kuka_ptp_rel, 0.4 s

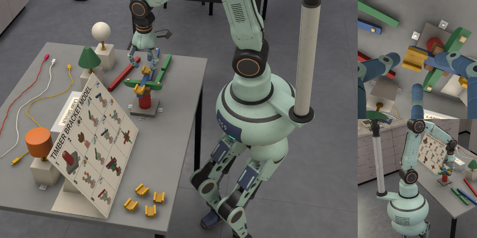R joints 50 4 121 9 49 -93, 233 -287 185, 0 -1 -100, 79 61 0, 54, tips 0 -35 147, 31 17 146, -31 18 146. Torso joints 249. Base. Camera 955 967 1225, -42 -60 -68, -82 58 -1

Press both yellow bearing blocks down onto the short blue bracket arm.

PTP_REL {A1 -2.59, A2 -0.83, A3 -0.27, A4 -0.32, A5 0.57, A6 30.28}
GRIP(55.8)
